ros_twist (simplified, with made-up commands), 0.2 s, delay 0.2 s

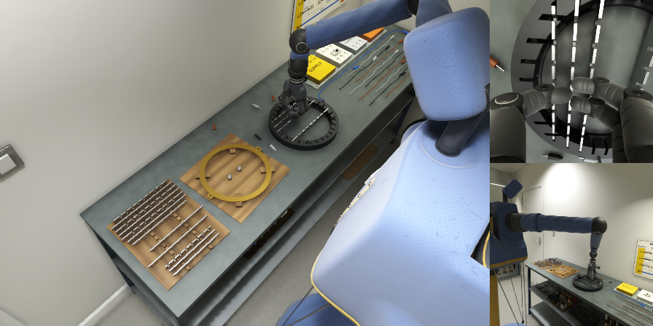R 678 -513 33, 0 0 -100, -100 4 0, 0, tips 0 -10 158, 15 9 160, -15 9 160. Camera 45 555 1233, 40 -47 -79, -76 -65 0

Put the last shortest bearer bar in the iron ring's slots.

twist: {linear: {x: 0.000, y: 0.000, z: 0.000}, angular: {x: 0.00, y: 0.00, z: 0.00}}
gripper: {position: 0.005}
thumb: {thumb_x: 0.000, thumb_y: 0.000, thumb_z: 0.000}
index: {index_x: 0.000, index_y: 0.000, index_z: 0.000}
middle: {middle_x: 0.000, middle_y: 0.000, middle_z: 0.000}
